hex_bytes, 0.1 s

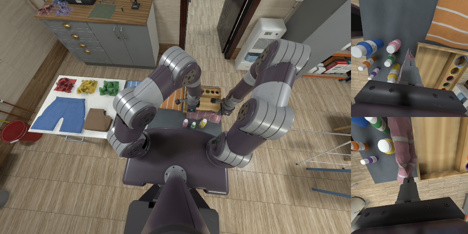R 301 728 309, 0 100 -1, 8 1 100, 3. L 98 727 332, 0 100 0, 9 0 100, 2. Base. Camera 1710, 0 93 36, 100 0 0

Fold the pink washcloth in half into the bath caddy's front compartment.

805842815800800800FB17F8842820800800800FD0800800800
